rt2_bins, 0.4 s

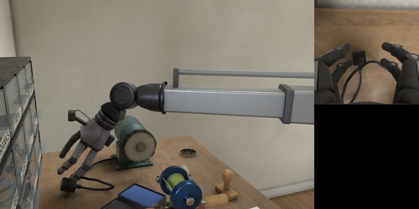R 550 982 83, 14 64 -76, 99 -6 13, 58, tips 18 -37 147, 18 37 146, -18 37 146, -18 -37 146. Camera -179 974 431, 92 -31 -25, -32 -95 0

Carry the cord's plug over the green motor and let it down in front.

0 121 141 103 83 138 124 137 128 128 128 128 128 128 128 128 128 128 128 128
